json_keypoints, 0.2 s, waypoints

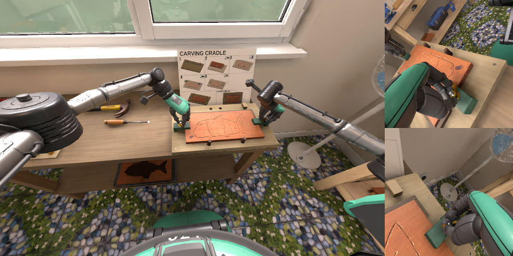R 535 -403 51, 2 0 -100, 39 -92 1, 2, tips 13 37 123, 20 46 122, 2 63 127, -12 51 122, -28 53 109. L 539 -2 50, 0 -2 -100, 51 86 -1, 3, tips 16 -36 123, 23 -61 127, 4 -47 122, -13 -49 122, -28 -51 110. Base. Head -6 44. Camera 142 -8 511, 61 -8 -79, -10 -99 2
{"right": {"points": [532.4, -402.6, 171.2, 530.5, -393.1, 51.0, 539.2, -413.3, 51.3], "thumb": [12.7, 37.4, 123.2], "index": [20.4, 46.3, 121.9], "middle": [2.3, 62.7, 126.6], "ring": [-12.1, 50.7, 121.8], "little": [-27.5, 52.8, 109.5]}, "left": {"points": [538.1, 0.4, 170.0, 544.3, 8.0, 49.9, 532.7, -11.6, 50.2], "thumb": [15.9, -36.2, 122.9], "index": [22.8, -60.8, 127.4], "middle": [4.3, -47.3, 121.7], "ring": [-12.5, -48.6, 121.5], "little": [-27.7, -50.8, 109.6]}, "base": [0.0, 0.0, 0.000], "head": [-0.106, 0.767]}

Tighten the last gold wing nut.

{"right": {"points": [529.9, -406.6, 169.9, 526.0, -397.8, 49.9, 534.4, -416.0, 49.9], "thumb": [16.6, 43.8, 120.7], "index": [20.4, 46.5, 121.8], "middle": [5.0, 58.7, 124.7], "ring": [-12.1, 50.8, 121.9], "little": [-27.7, 53.6, 109.5]}, "left": {"points": [536.1, 2.0, 168.8, 541.5, 9.6, 48.8, 531.8, -7.9, 48.9], "thumb": [16.2, -40.7, 121.9], "index": [23.6, -54.7, 125.9], "middle": [4.4, -47.2, 121.7], "ring": [-12.5, -49.2, 121.4], "little": [-27.5, -51.7, 109.6]}, "base": [-0.1, 0.1, 0.000], "head": [-0.103, 0.767]}
